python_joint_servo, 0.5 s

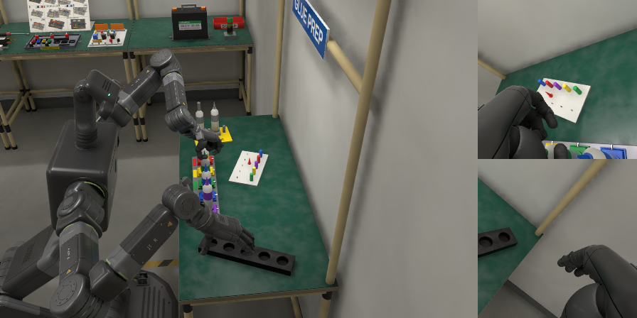R joints 126 81 -86 115 88 -83 29, 450 -369 1023, 0 0 -100, 100 9 0, 96, tips 15 -12 123, 21 106 124, 4 106 125, -13 107 122, -28 104 102. L joints 132 38 -107 130 79 -94 118, 431 154 937, 0 0 -100, -86 -50 0, 11, tips 18 -28 107, 18 -65 108, 6 -43 74, -10 -41 66, -22 -39 59. Torso joints 180. Base. Camera 401 -1154 1898, 8 80 -60, 99 -10 0
right.servo_j([2.206, 1.412, -1.505, 2.004, 1.544, -1.453, 0.514])
right.gripper.move(0.096)
right.move_thumb(0.015, -0.012, 0.123)
right.move_index(0.021, 0.106, 0.124)
right.move_middle(0.004, 0.106, 0.125)
right.move_ring(-0.013, 0.107, 0.122)
right.move_little(-0.028, 0.104, 0.102)
left.servo_j([2.311, 0.664, -1.875, 2.263, 1.381, -1.643, 2.061])
left.gripper.move(0.011)
left.move_thumb(0.018, -0.028, 0.107)
left.move_index(0.018, -0.065, 0.108)
left.move_middle(0.006, -0.043, 0.074)
left.move_ring(-0.010, -0.041, 0.066)
left.move_little(-0.022, -0.039, 0.059)
torso.move(0.180)
base.move(0.000, 0.000, 0.000)

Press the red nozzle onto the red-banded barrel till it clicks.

right.servo_j([2.206, 1.412, -1.505, 2.003, 1.544, -1.453, 0.513])
left.servo_j([2.242, 0.754, -2.010, 1.919, 1.284, -1.637, 1.986])
left.move_thumb(0.017, -0.028, 0.107)
left.move_ring(-0.010, -0.041, 0.065)
